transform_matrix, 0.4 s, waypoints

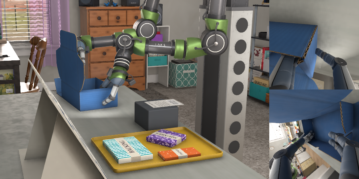R 527 -93 126, 13 80 -58, -5 -58 -81, 65, tips 0 -35 146, 12 47 147, -12 48 146. L 501 96 29, 43 -19 -88, 6 98 -18, 7, tips 0 10 142, 12 -15 146, -12 -14 145. Base. Camera 1029 1551 454, -40 -88 -24, -91 41 1
right matrix: 0.991 -0.047 0.125 0.527 -0.129 -0.581 0.803 -0.093 0.035 -0.812 -0.582 0.126; gripper: 0.065; thumb: 0.000 -0.035 0.146; index: 0.012 0.047 0.147; middle: -0.012 0.048 0.146
left matrix: -0.899 0.061 0.433 0.501 -0.025 0.981 -0.191 0.096 -0.436 -0.182 -0.881 0.029; gripper: 0.007; thumb: 0.000 0.010 0.142; index: 0.012 -0.015 0.146; middle: -0.012 -0.014 0.145
base: 0.000 0.000 0.000

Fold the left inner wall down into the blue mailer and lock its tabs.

right matrix: 0.872 0.416 0.259 0.521 0.194 -0.779 0.596 -0.071 0.450 -0.469 -0.760 0.143; gripper: 0.115; thumb: 0.000 -0.067 0.145; index: 0.012 0.066 0.146; middle: -0.012 0.065 0.147
left matrix: -0.899 0.060 0.434 0.502 -0.027 0.981 -0.191 0.096 -0.437 -0.184 -0.880 0.029; gripper: 0.000; thumb: 0.000 -0.010 0.132; index: 0.012 0.007 0.137; middle: -0.012 0.006 0.136
